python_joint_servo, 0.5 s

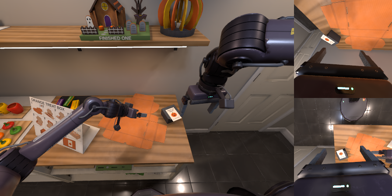R joints 154 51 -134 128 -77 35 156, 376 -236 433, 0 0 -100, 0 100 0, 110. L joints 46 35 -56 100 -53 -27 89, 544 1 240, 40 -53 -75, 60 77 -22, 110. Torso joints 932. Base. Head -7 46. Camera 136 -11 785, 69 -8 -72, -12 -99 0
right.servo_j([2.694, 0.889, -2.342, 2.231, -1.336, 0.608, 2.720])
right.gripper.move(0.110)
left.servo_j([0.801, 0.617, -0.985, 1.753, -0.924, -0.474, 1.555])
left.gripper.move(0.110)
torso.move(0.932)
base.move(0.000, 0.000, 0.000)
head.move(-0.122, 0.800)

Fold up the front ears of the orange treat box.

right.servo_j([2.695, 0.887, -2.341, 2.229, -1.337, 0.610, 2.719])
left.servo_j([0.507, 0.660, -0.762, 1.775, -0.864, -0.693, 1.366])
